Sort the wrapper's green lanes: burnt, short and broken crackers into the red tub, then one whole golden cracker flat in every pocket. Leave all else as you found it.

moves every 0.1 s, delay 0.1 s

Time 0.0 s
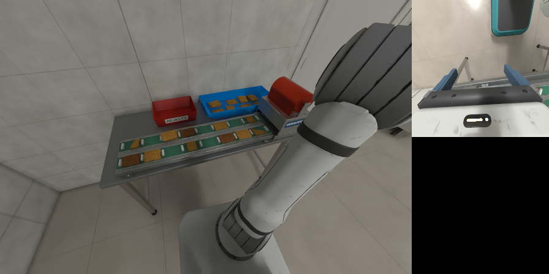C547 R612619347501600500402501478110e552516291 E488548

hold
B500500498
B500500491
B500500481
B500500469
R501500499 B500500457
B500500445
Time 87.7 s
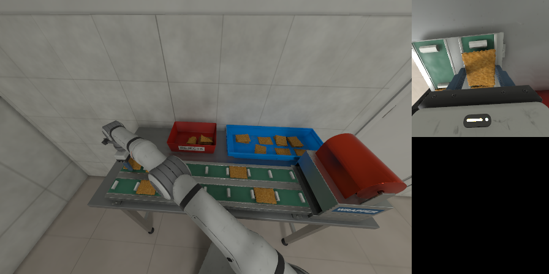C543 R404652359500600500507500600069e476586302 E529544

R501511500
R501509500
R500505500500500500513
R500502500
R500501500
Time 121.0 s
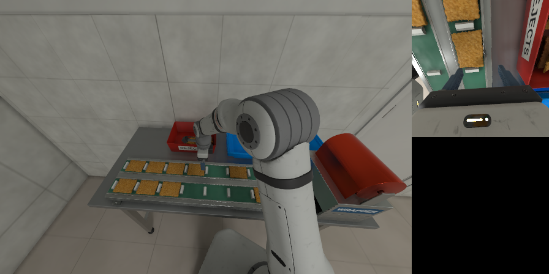C543 R503647363500600500507500600082e530532295 E529544

R548497526
R548498526
R548498526
R548498526
R548498526
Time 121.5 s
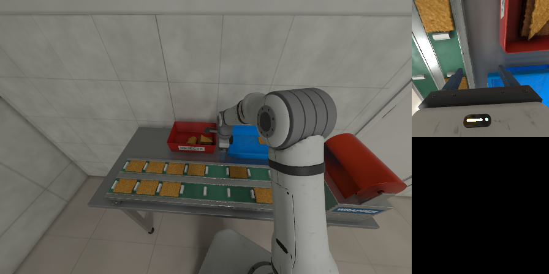C543 R529646377500600500507500600082e542535302 E529544

R547498526
R548498525
R548498526500500500500
R548499526
R547499526
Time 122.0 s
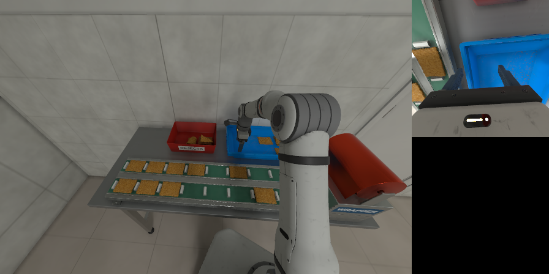C543 R554645391499600500507500600082e553541310 E529544

R547498526
R548498526
R548498526
R548498526
R547499526
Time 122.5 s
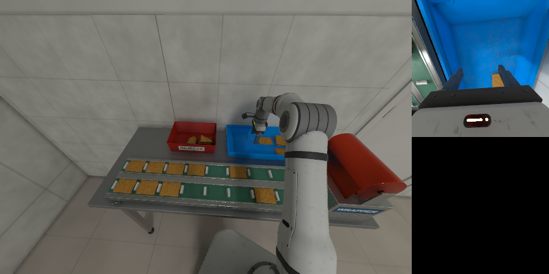C543 R580644406500600500507500600082e565553320 E529544

R546500525
R543501524
R536503520
R528505515
R518506510
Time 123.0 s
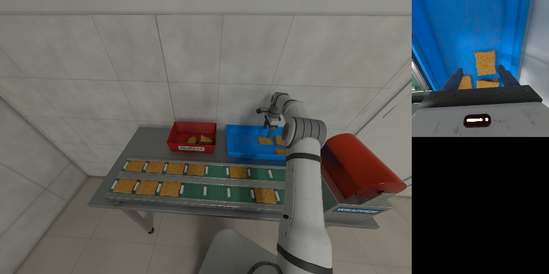C543 R600645417500600500507500600082e576571329 E529544

R510506505
R504504502
R501501501
hold
hold
hold
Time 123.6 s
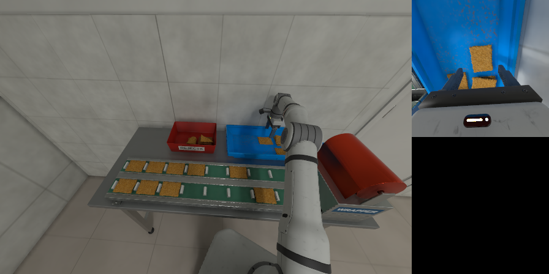C543 R603647419500600500507500600082e578575330 E529544

hold
R500507500500499500500
R500515501
R501526502500498500500
R501531503500498500500
R500531502
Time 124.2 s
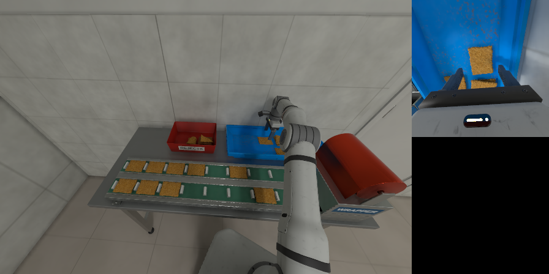C543 R603655419500600500504500600082e578580332 E529544

R500526501500499500497
R500519500
R500512500
R500506500500500500497
hold
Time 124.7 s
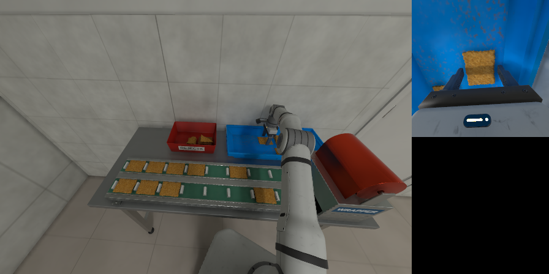C543 R603665420500600500503500600079e578584333 E529544

R500500499500500500497
hold
R500499500500500500497
hold
R500500500500500500497
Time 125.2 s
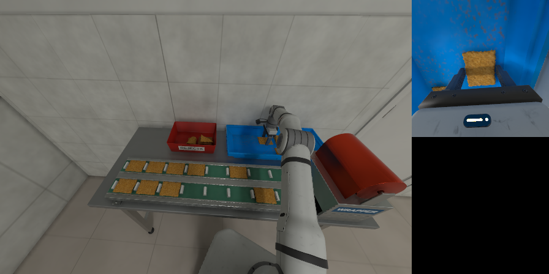C543 R603666420500600500503500600072e578584333 E529544

hold
R500498499500500500497
R499492500
R499483499
R495470497
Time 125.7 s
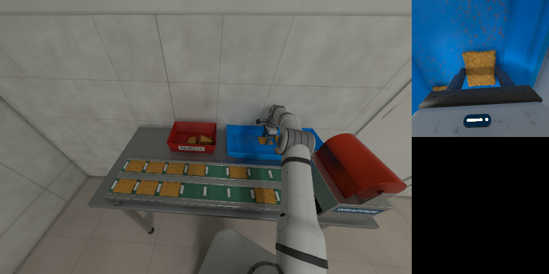C543 R603664420500600500503500600069e578583333 E529544

R490460492
R479461483
R469468475500501500500
R461479469
R458488466
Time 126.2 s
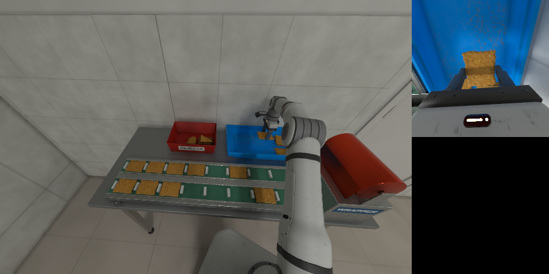C543 R595648413500600500504500600069e573565326 E529544

R457496465
R456499465
R456500465
R456500465
R457500466
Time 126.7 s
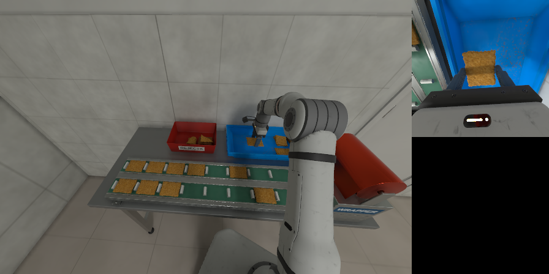C543 R572645395500600500504500600069e561544313 E529544

R457500466
R457500465500501500500
R456500465
R456500465
R457501465
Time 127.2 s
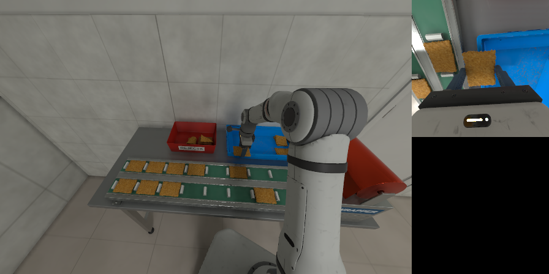C543 R547646374501600501505499600069e548531298 E529544

R457501466
R457501466
R456500466
R457500465
R457500465
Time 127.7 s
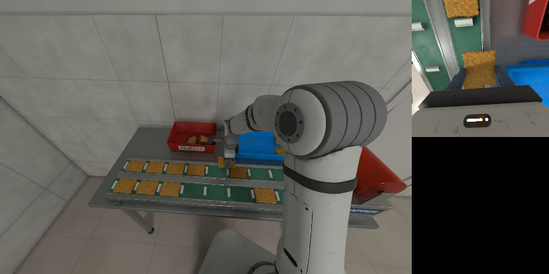C543 R523646356500600501505499600069e539526287 E529544

R457501466
R456501466499501500500
R457501466
R458502467
R461503470
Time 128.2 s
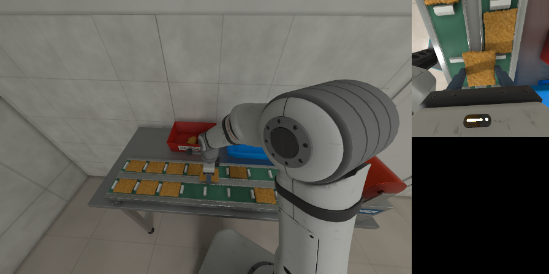C543 R501647337501600500506500600069e531523278 E529544

R467504474
R474505480
R483507487
R490508493
R496505497
